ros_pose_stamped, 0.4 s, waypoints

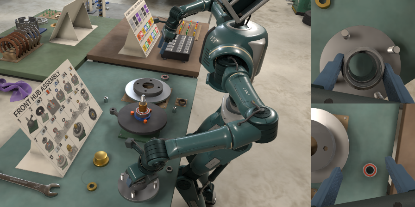R 394 -245 195, 31 11 -94, 35 -94 0, 70. L 280 587 102, 29 -28 -92, -66 -75 1, 61. Base. Camera 126 1195 845, 15 -81 -57, -97 -23 6
right_pose: {position: {x: 0.3936, y: -0.2449, z: 0.1951}, orientation: {x: -0.970, y: -0.174, z: -0.166, w: 0.028}}
right_gripper: {position: 0.0699}
left_pose: {position: {x: 0.2801, y: 0.5874, z: 0.1020}, orientation: {x: 0.915, y: -0.347, z: 0.189, w: 0.080}}
left_gripper: {position: 0.0615}
base: {forward: 0.0000, left: 0.0000, turn_left: 0.000}

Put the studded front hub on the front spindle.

right_pose: {position: {x: 0.3930, y: -0.2460, z: 0.1949}, orientation: {x: -0.970, y: -0.174, z: -0.167, w: 0.029}}
left_pose: {position: {x: 0.2989, y: 0.5110, z: 0.2102}, orientation: {x: 0.822, y: -0.529, z: 0.176, w: 0.117}}
left_gripper: {position: 0.0493}
base: {forward: 0.0001, left: 0.0000, turn_left: 0.000}
